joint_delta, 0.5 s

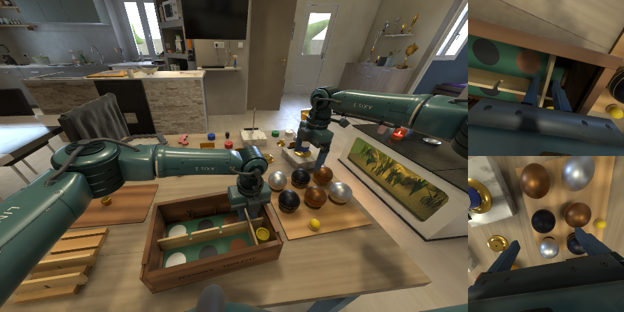R joints 108 43 -113 70 -74 85 -73, 561 -326 151, 0 0 -100, -99 -12 0, 110. L joints 90 0 -100 84 -89 81 -89, 410 -84 52, 0 1 -100, 12 -99 -1, 26. Torso joints 321. Base. Camera 117 -10 487, 82 -9 -57, -11 -99 0

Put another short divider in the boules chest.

R500500500500500500500500 L575557562566563567551500 B500500500
